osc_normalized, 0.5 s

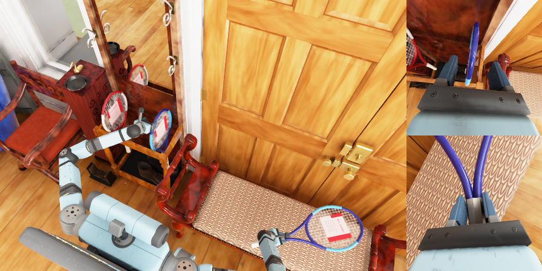R 540 -676 607, 45 -61 -65, -82 -58 -2, 32. L 726 284 979, 83 0 -55, 0 -100 0, 63. Camera -158 -450 2440, 53 23 -82, 42 -91 2

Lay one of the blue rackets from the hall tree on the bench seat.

[0.078, -0.251, -0.507, 0.169, 0.143, -0.086, 1.00, 0.000, -0.002, -0.001, 0.000, 0.000, 0.000, -0.33]
